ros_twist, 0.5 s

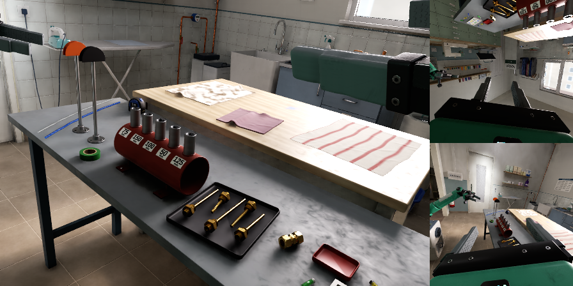R 479 -51 1282, 15 99 -7, 94 -12 33, 110. L 347 506 1191, 85 -51 -14, 53 83 18, 47. Camera 247 -172 1291, 58 71 -40, 80 -60 11

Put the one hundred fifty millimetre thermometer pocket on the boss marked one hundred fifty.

right_twist: {linear: {x: 0.000, y: -0.001, z: 0.000}, angular: {x: 0.00, y: 0.00, z: 0.00}}
right_gripper: {position: 0.110}
left_twist: {linear: {x: 0.111, y: -0.141, z: -0.187}, angular: {x: 1.34, y: -0.09, z: -0.30}}
left_gripper: {position: 0.046}
